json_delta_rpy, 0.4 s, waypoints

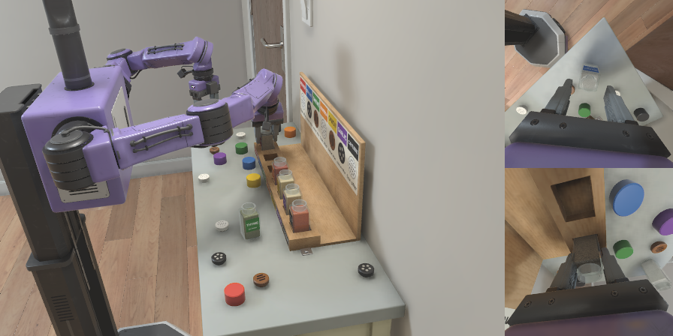R 519 208 65, -1 36 -93, -100 -1 0, 45. L 346 351 112, 0 0 -100, 76 65 0, 58. Base. Camera 340 -1089 660, 9 88 -47, 99 -13 -7

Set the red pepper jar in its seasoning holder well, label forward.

{"right": {"position": {"x": 0.4, "y": 0.4, "z": -0.5}, "rotation": {"roll": -0.4, "pitch": 0.0, "yaw": 0.0}, "grip": 0.61}, "left": {"position": {"x": 1.0, "y": -0.3, "z": -0.1}, "rotation": {"roll": -0.1, "pitch": 0.4, "yaw": 0.2}}}
